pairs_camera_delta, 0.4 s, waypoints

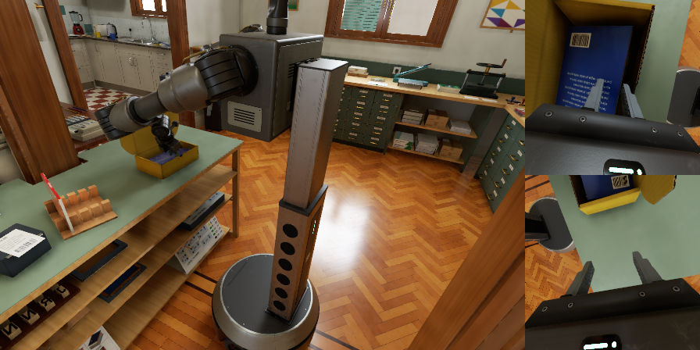R -318 -335 1438, -16 93 33, -88 -29 38, 70. L -422 -97 1293, -1 51 86, 85 46 -26, 32. Base. Camera 1479, 5 -85 -52

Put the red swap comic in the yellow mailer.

R: position x=+0 y=+0 z=+0 | L: position x=+7 y=-52 z=-56 rotation rx=-1.6 ry=-8.7 rz=-8.0 grip=+3 | base forward=+0 left=+0 turn_left=+0.0
